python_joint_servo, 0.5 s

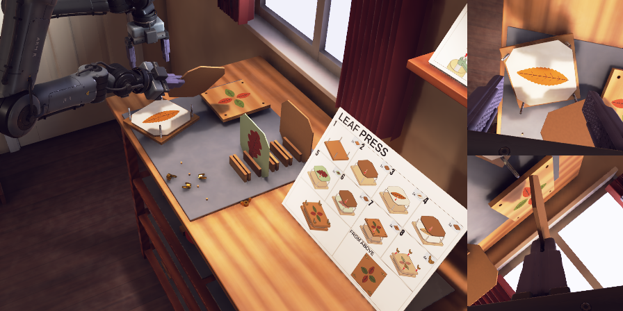R joints -33 18 -37 112 23 -9 32, 326 -66 189, 86 30 -42, -6 87 50, 3. L joints -14 3 -30 118 -16 -105 -41, 281 55 204, 0 0 -100, 100 6 0, 94. Torso joints 765. Base. Camera -77 -1310 1024, 32 69 -65, 91 -42 1
right.servo_j([-0.574, 0.322, -0.654, 1.957, 0.396, -0.157, 0.563])
right.gripper.move(0.003)
left.servo_j([-0.246, 0.052, -0.526, 2.061, -0.286, -1.835, -0.708])
left.gripper.move(0.094)
torso.move(0.765)
base.move(0.000, 0.000, 0.000)

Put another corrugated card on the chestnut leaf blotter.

right.servo_j([-0.692, 0.199, -0.603, 1.601, 0.239, 0.501, 1.256])
right.gripper.move(0.000)
left.servo_j([-0.245, 0.053, -0.527, 2.061, -0.286, -1.834, -0.706])
